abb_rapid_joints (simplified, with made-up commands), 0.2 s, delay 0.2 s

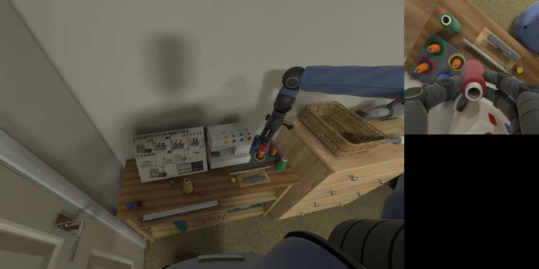R joints 107 70 -120 113 -75 0 10, 622 -509 247, -1 1 -100, -52 85 1, 32, tips 0 -27 176, 15 27 178, -15 27 178. Torso joints 823. Base. Camera 135 -27 881, 69 -15 -71, -22 -98 -1
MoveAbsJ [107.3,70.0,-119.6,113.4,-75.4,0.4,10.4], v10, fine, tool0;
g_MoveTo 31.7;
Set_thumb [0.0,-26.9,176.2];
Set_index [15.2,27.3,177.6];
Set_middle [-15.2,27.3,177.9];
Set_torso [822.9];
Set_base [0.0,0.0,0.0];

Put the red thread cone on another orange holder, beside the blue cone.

MoveAbsJ [106.1,69.1,-120.1,97.9,-74.6,3.0,-8.4], v400, fine, tool0;
g_MoveTo 16.7;
Set_thumb [0.0,-15.3,172.5];
Set_index [15.2,19.4,175.6];
Set_middle [-15.2,17.6,175.2];
Set_torso [824.8];
